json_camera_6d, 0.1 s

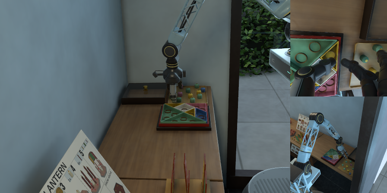R 151 3 1777, 8 86 51, 11 -52 85, 11, tips 0 -19 175, 30 103 173, 0 16 178, -30 111 168. Base. Camera 1551, -6 -93 -37
{"arm": {"position": [0.151, 0.003, 1.777], "rotation": [-0.990, 0.009, 0.140, 0.115, -0.517, 0.849], "gripper": 0.011, "thumb": [0.000, -0.019, 0.175], "index": [0.030, 0.103, 0.173], "middle": [0.000, 0.016, 0.178], "ring": [-0.030, 0.111, 0.168]}, "base": [0.000, 0.000, 0.000]}

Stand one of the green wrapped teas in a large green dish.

{"arm": {"position": [0.150, -0.027, 1.766], "rotation": [-0.996, 0.037, 0.085, 0.057, -0.482, 0.875], "gripper": 0.016, "thumb": [0.000, -0.020, 0.176], "index": [0.030, 0.121, 0.160], "middle": [0.000, 0.019, 0.177], "ring": [-0.030, 0.121, 0.160]}, "base": [0.000, 0.000, 0.000]}
